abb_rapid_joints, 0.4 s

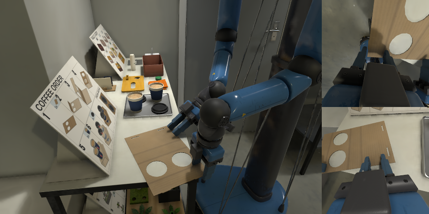R joints -52 -9 80 -61 -43 83, 426 12 880, 83 8 -56, 10 -100 0, 33. L joints 6 -2 89 8 -87 -1, 417 220 871, 1 -13 -99, 9 -99 13, 50. Torso joints 846. Base. Camera 681 632 1381, -27 -82 -51, -94 33 -3
T_ROB_R: MoveAbsJ [-51.9,-9.1,79.6,-60.6,-43.5,82.8], vmax, fine, tool0;
T_ROB_R: g_MoveTo 32.5;
T_ROB_L: MoveAbsJ [5.7,-2.3,89.3,7.6,-87.2,-0.6], vmax, fine, tool0;
T_ROB_L: g_MoveTo 49.9;
Set_torso [845.5];
Set_base [0.0,0.0,0.0];

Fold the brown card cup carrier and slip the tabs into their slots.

T_ROB_R: MoveAbsJ [-51.2,-9.0,78.7,-59.7,-42.8,82.1], vmax, fine, tool0;
T_ROB_L: MoveAbsJ [-3.9,-1.7,90.1,-4.5,-89.1,9.6], vmax, fine, tool0;
Set_torso [844.4];
Set_base [-0.1,0.0,0.0];
